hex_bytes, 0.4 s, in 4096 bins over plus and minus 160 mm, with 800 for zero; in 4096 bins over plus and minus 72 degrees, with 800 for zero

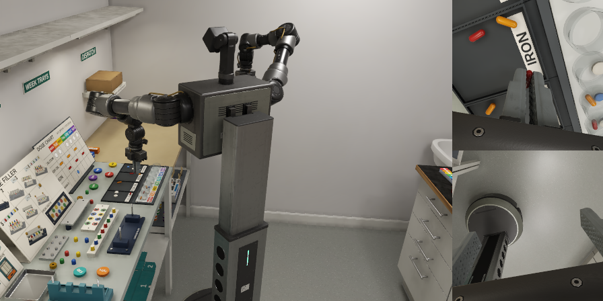R 132 644 2263, 0 100 0, 82 0 58, 110. L -408 978 1886, 0 100 0, 81 0 -59, 6. Base. Camera 1932, 2 41 91, 100 -5 0

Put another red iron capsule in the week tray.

80080080080080080000083BAF08117FE7FF547F77800800800
